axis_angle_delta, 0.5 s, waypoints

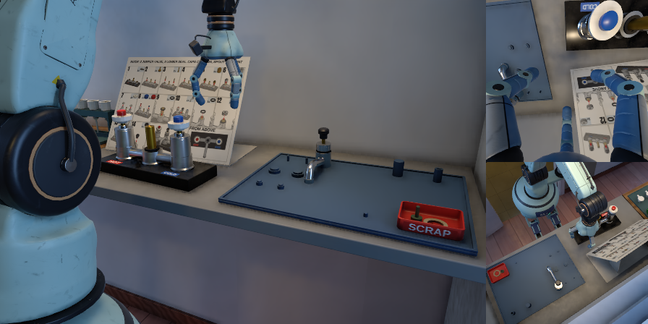R 446 38 181, 0 1 -100, 55 83 1, 87, tips 0 -57 147, 43 25 147, -42 24 147. Base. Camera -257 -404 308, 83 46 -32, 48 -88 -2

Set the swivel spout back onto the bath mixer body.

position: 6.2 -10.8 -0.2; rotation: -0.24 -0.16 -0.96 2.1; gripper: 5.6; thumb: 0.0 1.9 0.0; index: -1.4 -0.8 0.0; middle: 1.4 -0.8 0.0
base: 0.0 0.0 0.0
